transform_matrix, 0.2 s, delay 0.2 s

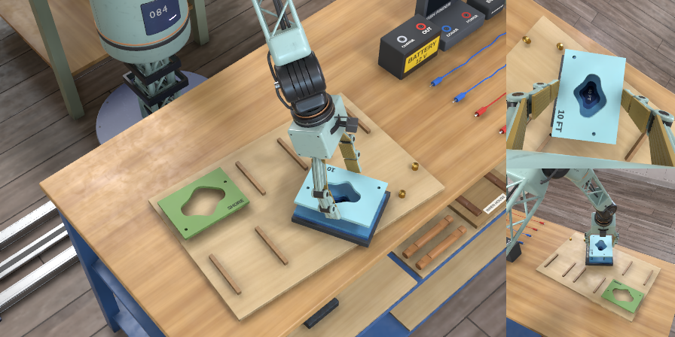R 981 -68 100, 27 14 -95, 46 -89 0, 129. Camera 1712 -822 1500, -51 36 -78, 62 78 -5
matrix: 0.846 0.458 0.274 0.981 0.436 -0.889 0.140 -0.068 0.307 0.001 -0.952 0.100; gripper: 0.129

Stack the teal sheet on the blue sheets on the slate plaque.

matrix: 0.846 0.459 0.270 0.981 0.439 -0.888 0.135 -0.068 0.302 0.004 -0.953 0.087; gripper: 0.121
